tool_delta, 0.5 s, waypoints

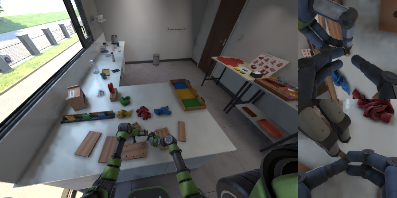R 3 844 420, -45 56 69, 76 -18 63, 0, tips 0 -7 129, 12 7 131, -12 5 129. L -28 819 419, 82 54 17, -56 82 11, 13, tips 0 15 145, 12 -15 146, -12 -14 146. Base. Head -6 43. Camera 1710, 0 69 73, 100 0 0

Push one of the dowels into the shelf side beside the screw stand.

R500500500t500501499i500494496m500500500 L500500508500500500499t500500500i500500500m500499500 B500500500
